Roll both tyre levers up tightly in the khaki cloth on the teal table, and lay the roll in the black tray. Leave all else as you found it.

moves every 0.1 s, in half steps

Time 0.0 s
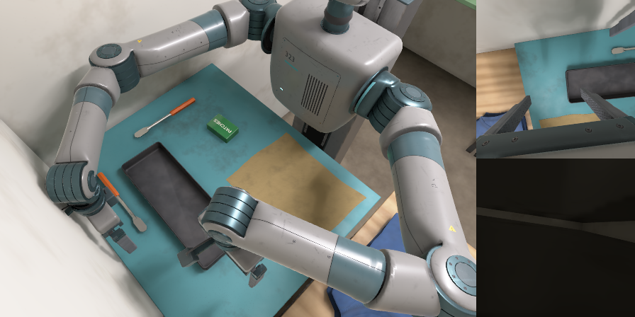C559 R424704320500600500431500572128e425647405 L497685298500600500431500572128e578630275

R501498504 L501498502
B497503502
B490511507
B480522513
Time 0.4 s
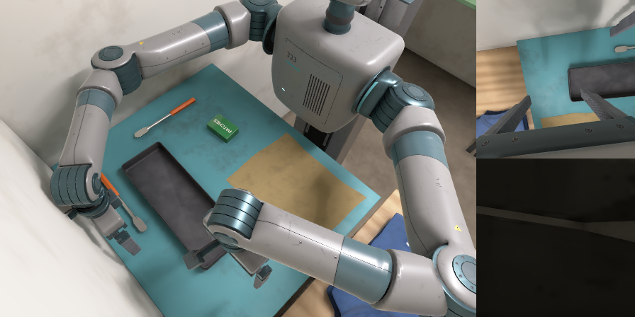C559 R428705318501600500430500571128e428647403 L502686297501600500430501571128e582630275

B471532519
B465539523
B461543526
B460543526
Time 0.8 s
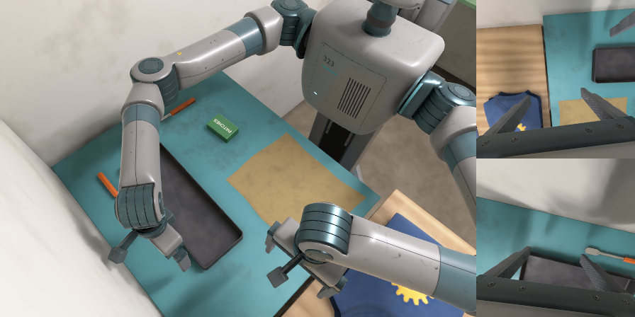C559 R462704307500600500425500566128e451647393 L536685291500600500425500566128e614630275

B462541525
B468535522
B475527517
B484517511
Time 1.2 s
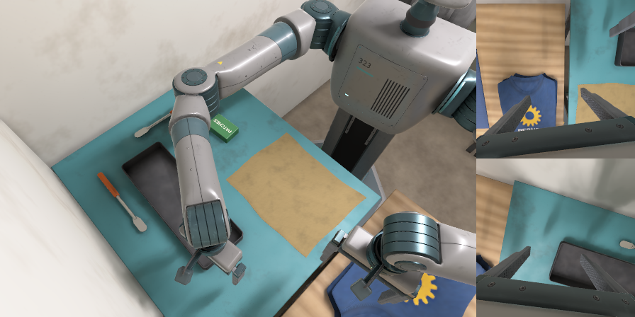C559 R488704300499600500421499562128e475647384 L564685288500600500421499562128e645630277

R492502503 B494507505
hold
hold
hold
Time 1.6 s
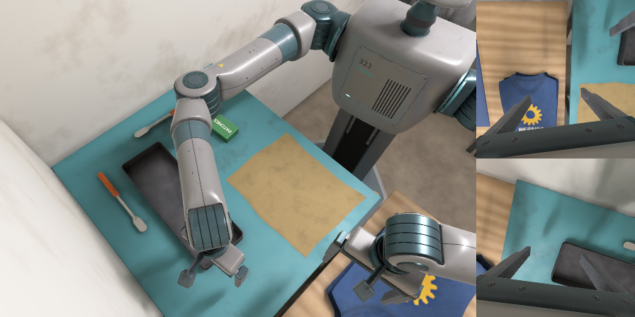C559 R488705299500600500421500561128e478647383 L564686288500600500421500561128e648630278

hold
hold
hold
hold
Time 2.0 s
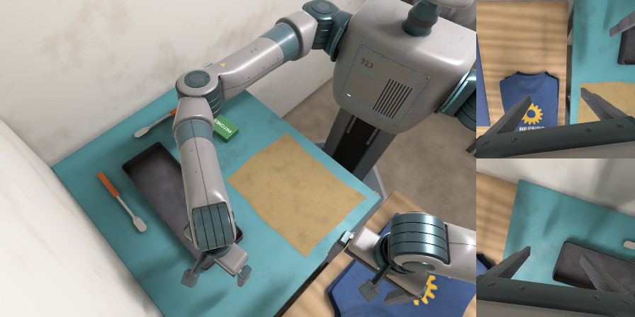C559 R489704299500600500421500561128e478647383 L565685288500600500421500561128e649630278

hold
hold
hold
hold
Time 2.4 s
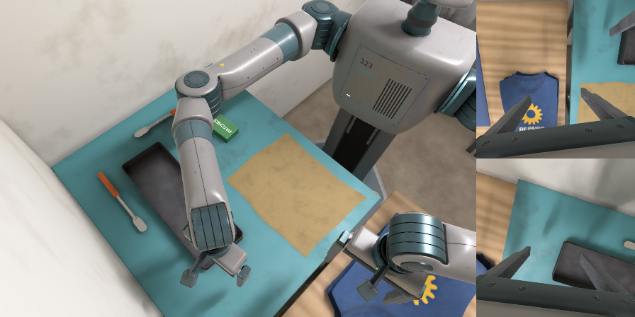C559 R489704299500600500421500561128e478647383 L565685288500600500421500561128e649630278

R501492502e504496494 L501492502e496496499
R499482503e504486494 L501482502e496486499
R501468502e504472494 L501468502e496472499
R501454504e505460496 L501454504e496460499
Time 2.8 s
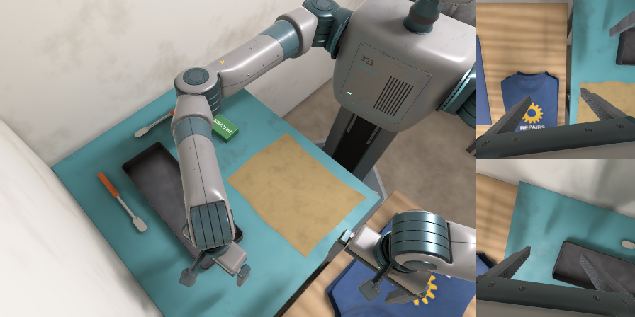C559 R489701299500600500421500561128e478645383 L565682288500600500421500561128e649627278

R501442504e504450494 L499442504e494450500
R501432504e504442494 L499432504e494444500
R499432504e506442493 L499432503e494442500
R499438503e504444494 L501438502e494446500
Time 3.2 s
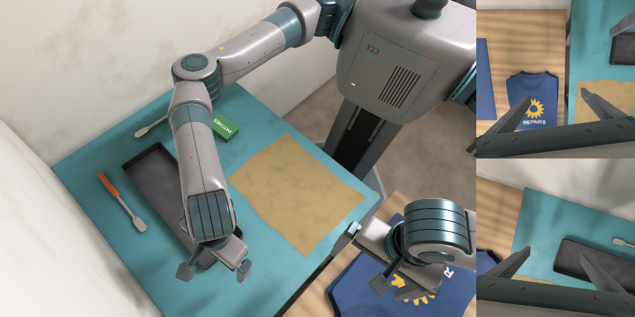C559 R489690299500600500421500561128e478635383 L565671288500600500421500561128e648618278

R501444502e504448494 L501444502e496448499
R501442502e504446494 L501442502e496448499
R501442504e504446494 L499442503e496446499
R501442504e504446494 L499440504e496446499
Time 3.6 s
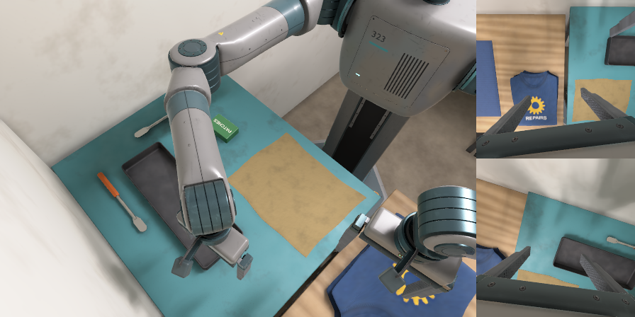C559 R489680299500600500421500561128e478625383 L565661288500600500421500561128e649608278

R499444504e504448494 L499442504e496446499
R499444504e504448494 L501444504e496448499
R499442504e504448494 L501444502e496448499
R501444504e504448494 L501444502e496448499
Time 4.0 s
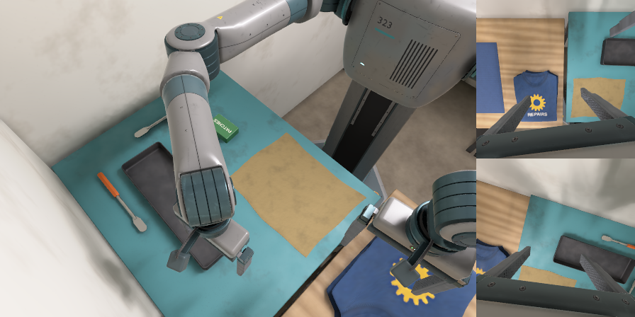C559 R489671299500600500421500561128e478616383 L565652288500600500421500561128e649598278

R501442502e506446493 L501442502e494446500
R501446502e506448493 L499444504e494450500
R501448502e506452493 L499448504e494454500
R501452504e504456494 L499452504e494458500
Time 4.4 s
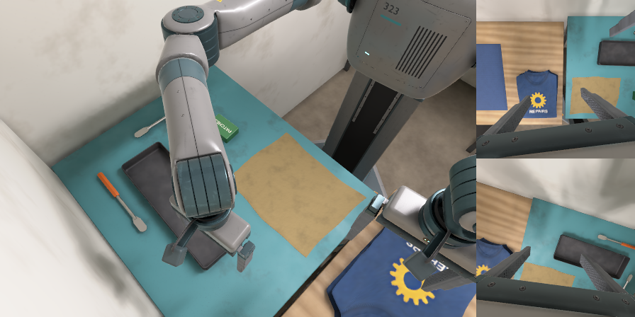C559 R489662299500600500421500561128e478606383 L565643288500600500421500561128e648589278

R501454504e504460494 L501456502e496460499
R499460504e504462494 L501460502e495462498
R499470504e502468495 L501470502e497466497
R501482504 L501482504
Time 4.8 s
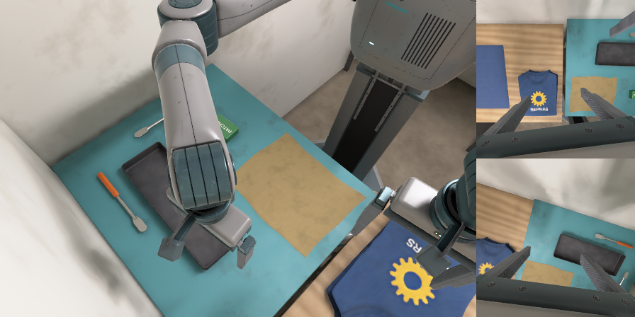C559 R489656299500600500421500561128e478599383 L565637288500600500421500561128e649582278

hold
R501496502
L499496503
hold
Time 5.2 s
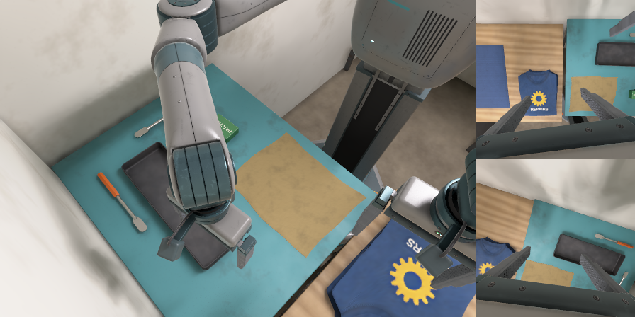C559 R489655299500600500421500561128e478598383 L565637288500600500421500561128e649581277

hold
hold
R498502513500498500491 L498504511509494507490
R494508525503494497482 L492514520523486515481
R492516543506490493500 L486528533542474527500
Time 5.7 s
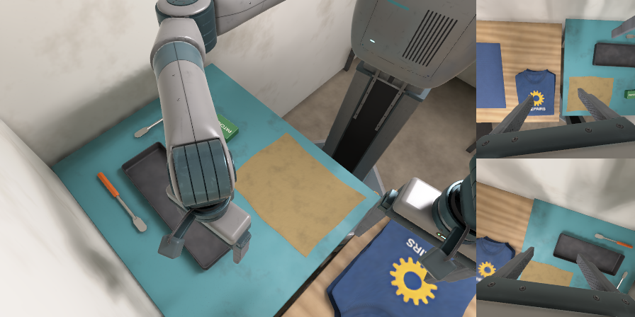C559 R489656301500600501420500560110e477599384 L564637289496600505419494559109e651583277

R490522559509488488491 L481536541560464536490
R491526574513492483500 L475540548575452541500
R490530583513496478492 L473538548583442540491
R493528586516504473500 L470534547588436536500e597610509
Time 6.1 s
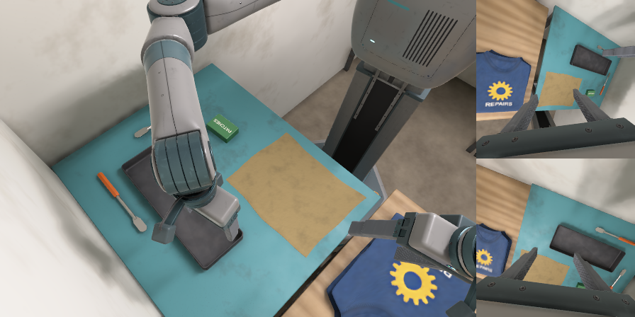C559 R487660311509599507417503556093e471603391 L560644296470587538413458527090e665599276

R491528586517512470491 L470530541588432532490e601604519
R492528582518524468500 L470528534590430525500
R492528577518532468491 L471528526592428518490
R492526571521542469500 L473528519591428511500
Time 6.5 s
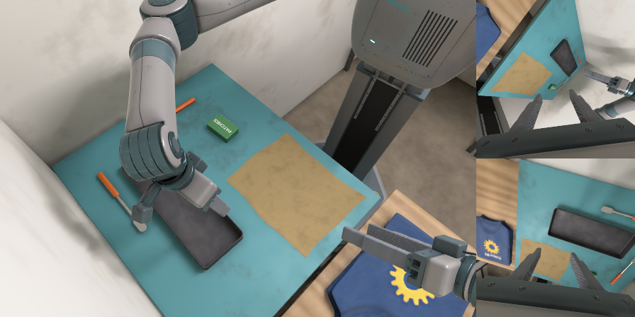C559 R486666325528595514426512566075e465610401 L555650303438554557422447466070e681616279

R490526565523548470491e479538546 L474530511591426505491
R488526560526556473500e480530544 L477534508592428501500
R484528555530560476491e484534542 L478538504594428495490
R479530548531564480500e485532540 L481544501592430490500
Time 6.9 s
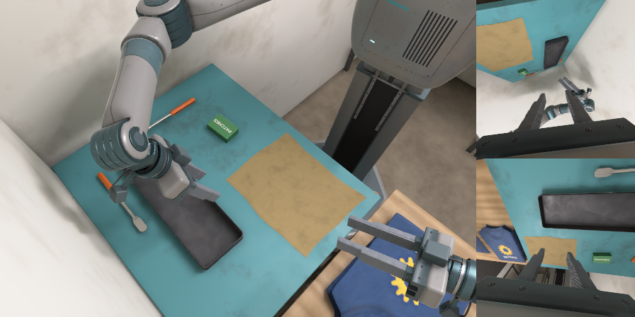C559 R483670335548587516452510587057e461616410 L551655304414524546449479416051e692628286

R475532541532564484492 L484548497593430485490
R468536535534566488500 L486552497591432482500
R464538530533566492491 L490556497592432479491
R458542526533564497500 L496560495591434475500
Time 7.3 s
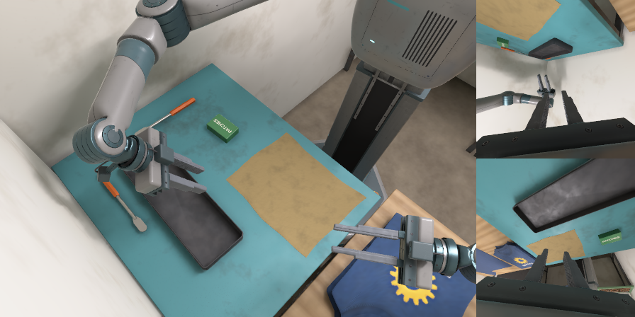C559 R478677341560579511490494599040e458621417 L548664303403515518488534407032e697637290

R453546522530564502500 L503566497590434473500
R447550519528562507500 L510570498588434472500e484542510
R440554518528560511500 L516574503586432468500e475546507
R433556516524554514500 L526576507585432465500
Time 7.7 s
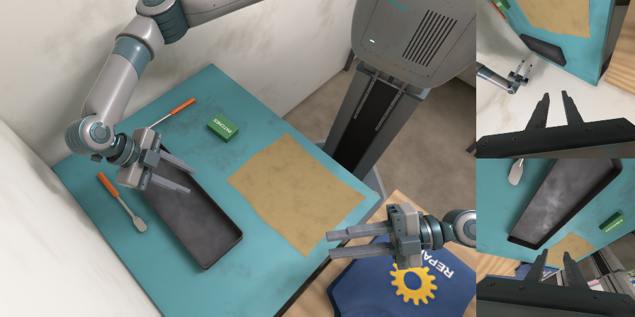C559 R469686345561580502527476593040e457624424 L549676302405529491529576441032e696644292

R426558514522550520497 L535578515584432461497
R420562514518546525497 L547582519582432455497
R414564516516540532500 L557580528578432450500
R395560517514536538500e497492503 L575572543573432443500
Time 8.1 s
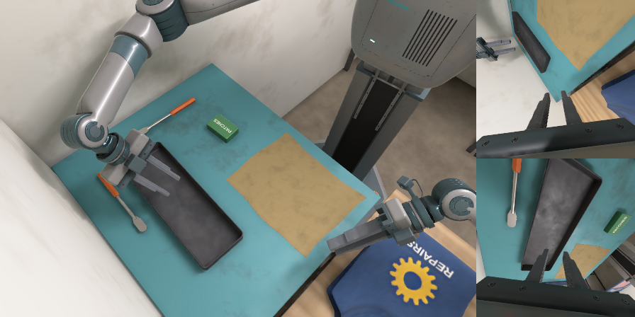C559 R456696347549587497556471578037e456625427 L556690305423559477561579501029e688649291

R375556518513532542500e501488491 L593562562568434437500
R348550521509526548500e502488482 L618546583562438426500
R336544524508516552500e507494474 L633530596558444419500
R345534525506506551500e507496472 L633512596546458421500
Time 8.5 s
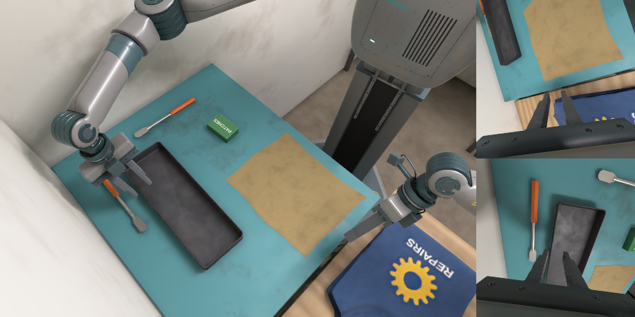C559 R431706350525597497574483566037e456623425 L574700318461591485575540553029e674651288

R368524523506496547500e507496474 L618500585534470430500e416478475
R404514518505494537500e506496481 L588492561523482447500e433464475
R438506512503492526500 L559490540514490463500e452458475
R470500507 L531492521507496478500e470466481
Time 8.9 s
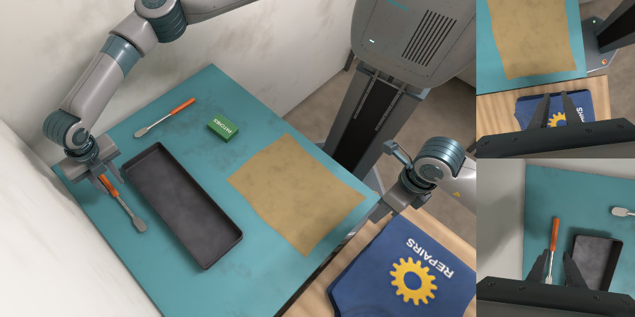C559 R412710353503600500574498567037e456622423 L591700330495600498574505567029e663647284

L514496508
R499496503
L503498501502500499500
hold
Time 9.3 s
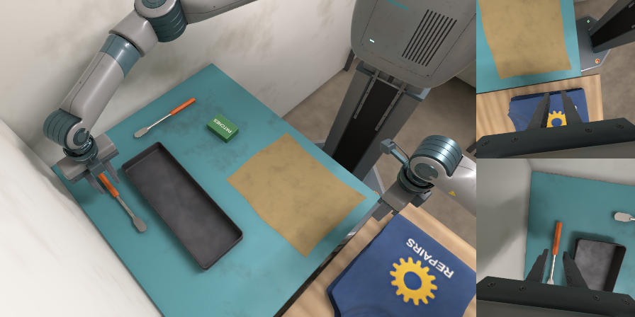C559 R411710353500600500574500568037e456622423 L592699331500600500574500567029e661645283

hold
hold
hold
R505496502
hold
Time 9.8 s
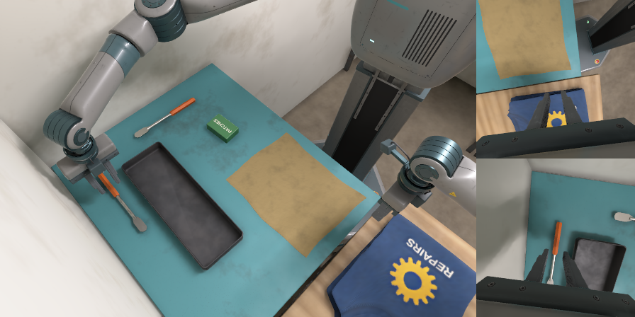C559 R411710353500600500573500568037e456622423 L592699331500600500574500567029e661645283

R505496502
hold
hold
R503510501
R503522501
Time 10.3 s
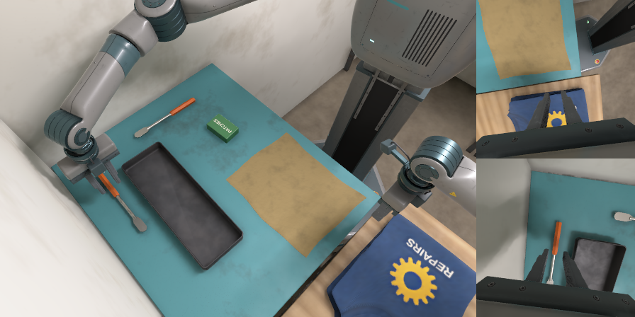C559 R411711354500600500573500568037e456622423 L592699331500600500574500567029e661645283

R504540501
R502548499
R503550501
R503542501
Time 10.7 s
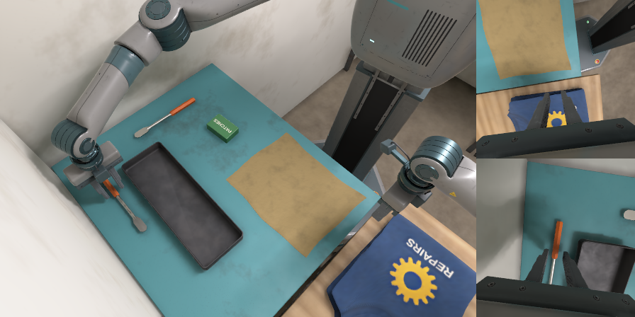C559 R411719353500600500573500568037e458627421 L592699331500600500574500567029e661645283

R503526501
R503514501 L503498503
R503504501
hold
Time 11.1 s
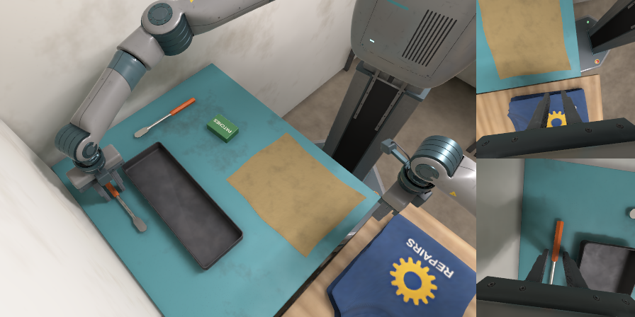C559 R411722353500600500573500568037e459629420 L592699331500600500574500567029e661645283

hold
R503498503500500500463
hold
hold
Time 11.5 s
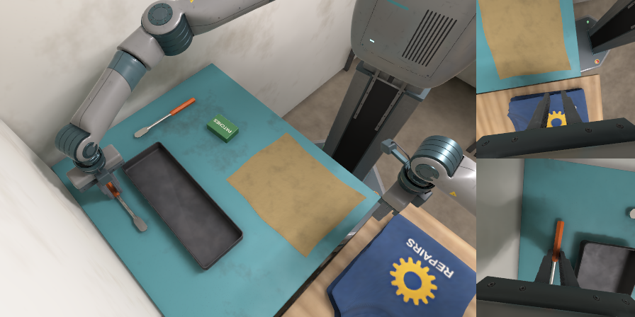C559 R411722353500600500573500568017e459629420 L592699331500600500574500567029e661645283

hold
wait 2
R503482501
R503466501
R507444502500496500500
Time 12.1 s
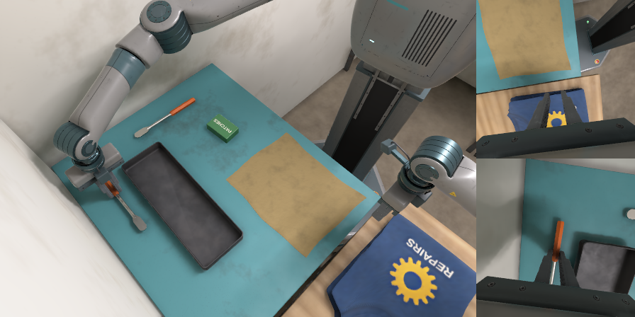C559 R411719353500600500573500568017e459628420 L592699331500600500574500567029e661645283

R520434501500490500500
R550440503500470500500e481460541
R584456503500450500500
R613472506500430500500
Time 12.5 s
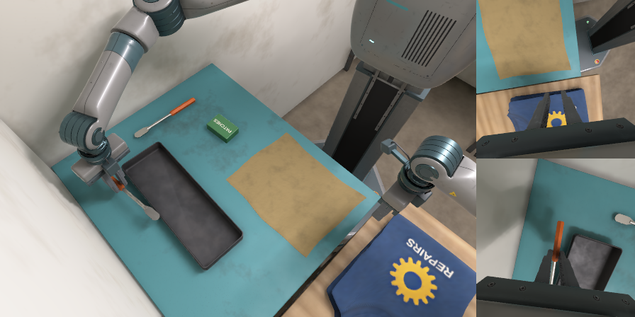C559 R420711353499600500559501581017e455622428 L592699331500600500574500567029e661645283

R629480504499420498500
R636484506501416497500
R640486504501414497500e495490521
R644488503501412497500e497490510
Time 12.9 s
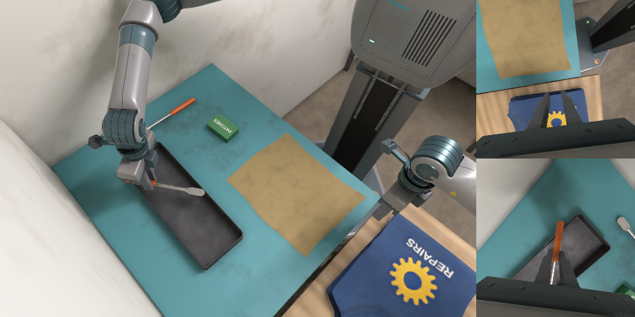C559 R443708354499600500512500599017e453620436 L592699331500600500574500568029e661645283

R648492503501408497500e499492498
R653494504501406497500
R655496505501404497500
R655498505501404497500
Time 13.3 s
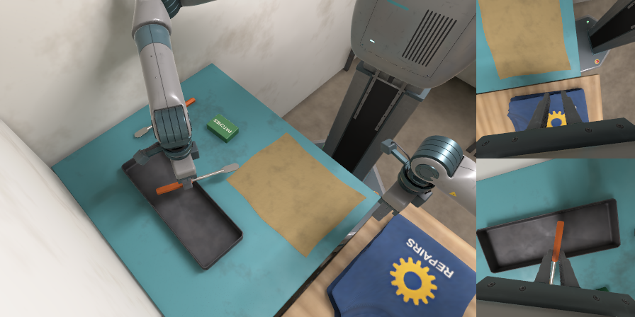C559 R468707355499600500458500591017e452618436 L592699331500600500574500567029e661645283

R655500505501404497500
R654502503500404500500e512504446
R655504505500404500500e517506436
R653506504500404500500e522506426
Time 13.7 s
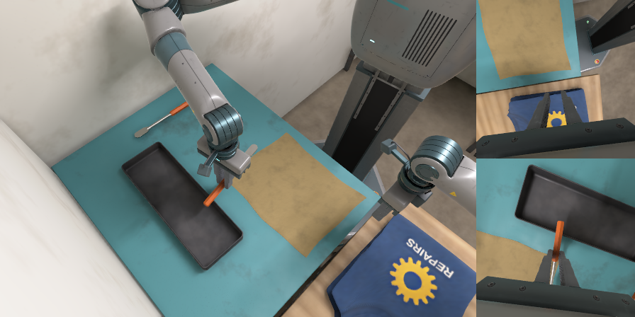C559 R495708355499600499415499553017e454619429 L592699331500600500574500567029e661645283

R653506506501404497500e526510420
R649508505501406497500e532512414
R643510505501410497500e537512410
R636512506502416499500
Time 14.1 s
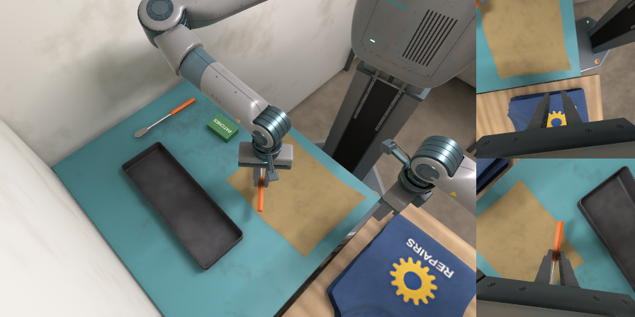C559 R520710356500600500400500499017e459621414 L592699331500600500574500567029e661645283

R630514506500420500500
R625514505500422500500
R621514505499424498500
R610514504499432498500
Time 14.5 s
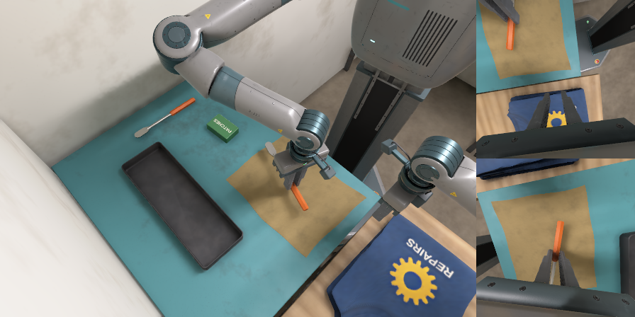C559 R541713356500600500411500454017e469624398 L592699331500600500574500567029e661645283

R593510504499442498500
R570508504500458500500
R544504505500472500500
R523502504500486500500
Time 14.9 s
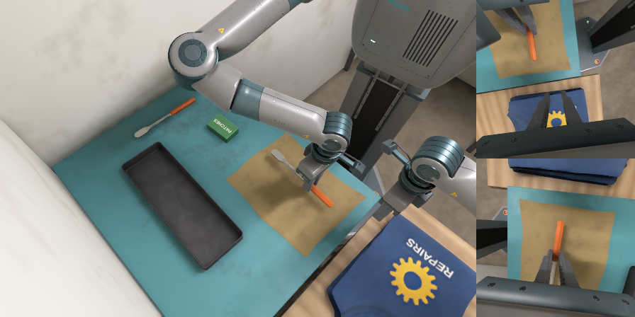C559 R553715357500600500425500434017e477626388 L593699331500600500574500567029e661645283

R510498503
hold
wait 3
R497498503
hold
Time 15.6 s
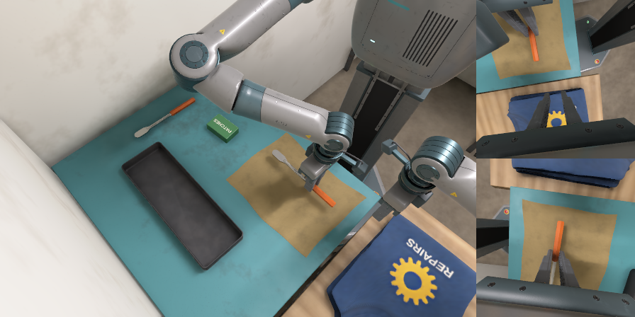C559 R554715357500600500426500433017e477627387 L593699331500600500574500567029e661645283

R497498503
hold
hold
R499508503
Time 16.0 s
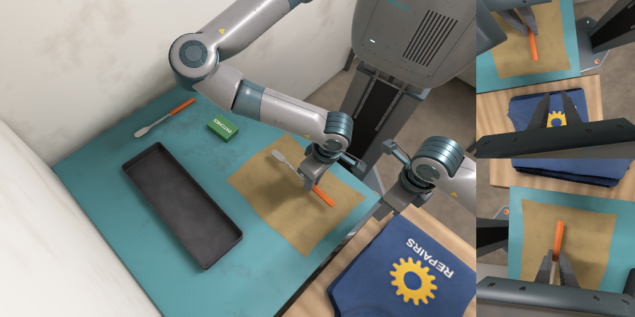C559 R553715357500600500426500433017e477626387 L593699331500600500574500567029e661645283

R499520503
R499532503
R501534502e504518501
R501526502
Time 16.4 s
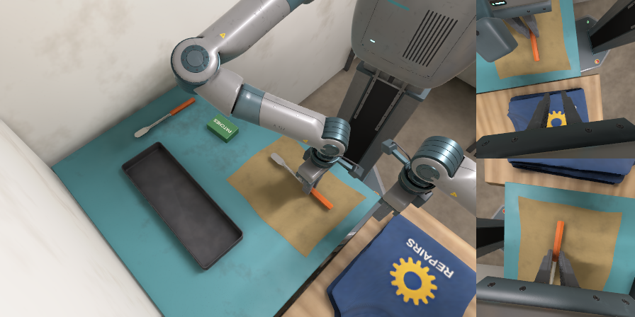C559 R553720357500600500426500433017e478629388 L592699331500600500574500567029e661645283

R501518504500498500511
hold
hold
hold
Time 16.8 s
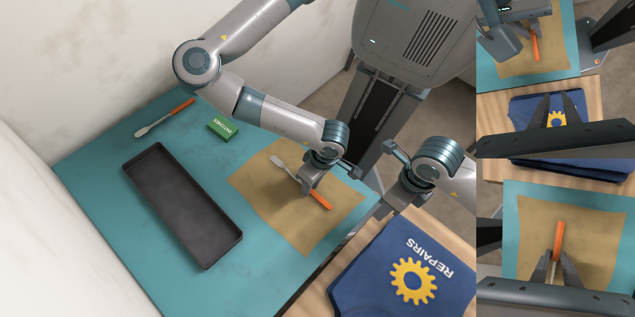C559 R553722357500600500426500432028e478630388 L593699331500600500574500567029e661645283

hold
hold
hold
hold
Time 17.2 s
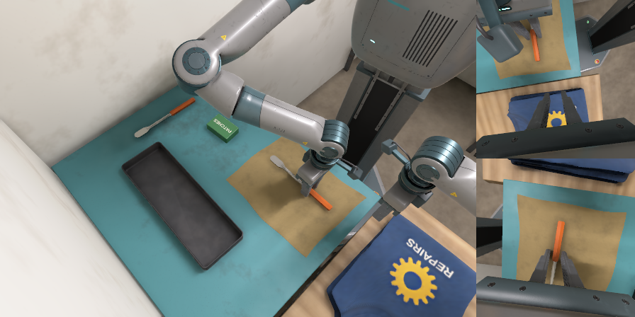C559 R553722357500600500426500432028e478631388 L592699331500600500574500567029e661645283

R499488503
R499476503
R499460503
R501452502
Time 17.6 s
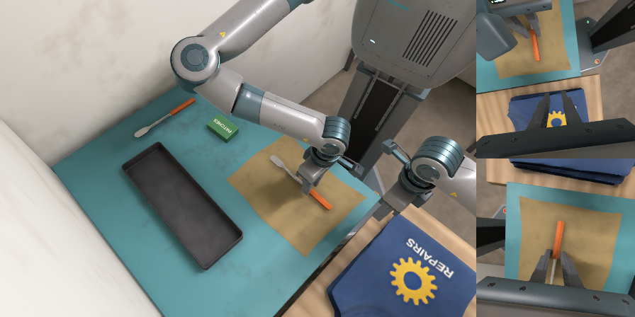C559 R553718357500600500426500432028e477629388 L592699331500600500574500567029e661645283

R501456502
R501464502
R501476502
R501482502
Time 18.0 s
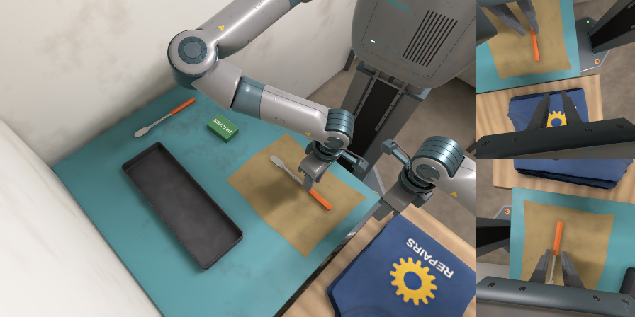C559 R553712357500600500426500432028e477624387 L593699331500600500574500567029e661645283

R499490503
R499494503
hold
hold
B499501499
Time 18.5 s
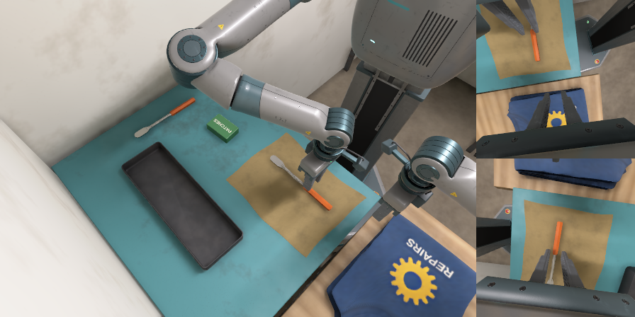C559 R553711357500600500426500432028e477623387 L593699331500600500574500567029e661645283

B495506491
B487515476
B479525460
B472534447
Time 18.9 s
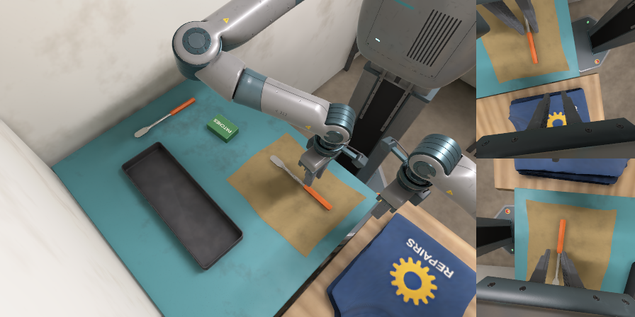C559 R555711361501600500422501437028e482623397 L593699333500600500578500562029e659645280

B467541438
R504498501 B464544433
B465543433
B468540437
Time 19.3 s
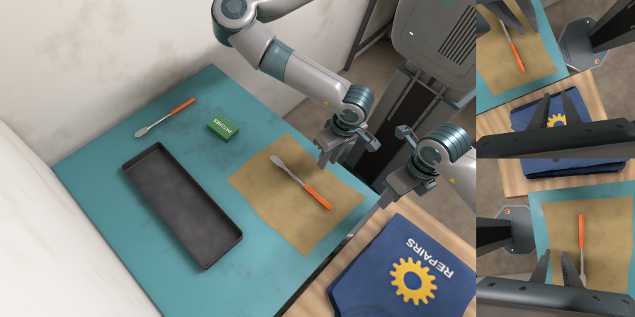C559 R567711374500600500411500453028e501623423 L599699339500600500589500546029e652645275

B473534446
B480525460
B488515476
hold
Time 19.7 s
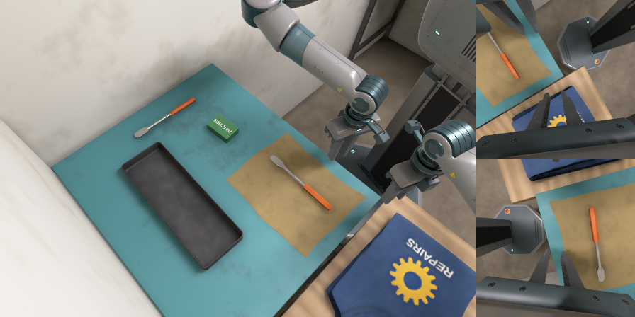C559 R575711380500600500406500465028e515623437 L601699341500600500594500535029e646645271

hold
hold
hold
hold
